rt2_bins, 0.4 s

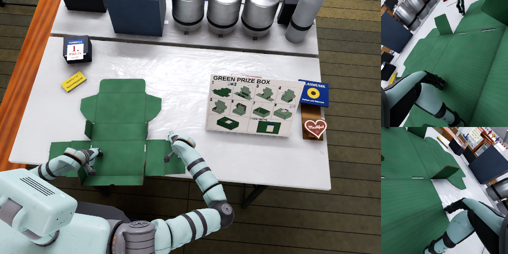R 494 -259 787, -9 -7 -99, 84 53 -12, 81, tips 13 -8 104, 17 87 105, 3 91 104. L 366 62 795, -22 4 -97, -96 17 23, 79, tips 13 9 104, 18 -87 105, 3 -79 107. Base. Camera 19 -377 2111, 40 4 -91, 15 -99 2

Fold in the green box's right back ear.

0 101 124 128 128 128 108 0 128 128 128 128 129 128 128 126 129 128 128 126 128 128 128 1 128 128 128 128 128 128 128 122 127 128 128 128
